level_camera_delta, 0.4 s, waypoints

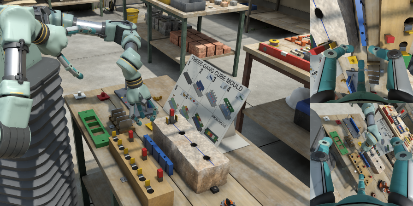R -244 364 979, 38 58 72, 89 -2 -46, 142, tips 0 -82 147, 71 41 147, -71 41 147. L -38 695 1123, 22 98 -1, -65 14 -75, 42, tips 0 28 146, 25 -14 146, -25 -15 146. Base. Camera 831, 0 49 87, 100 0 0

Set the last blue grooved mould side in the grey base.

R500500498500500500500 L549527421521538505501i499499500m500500500
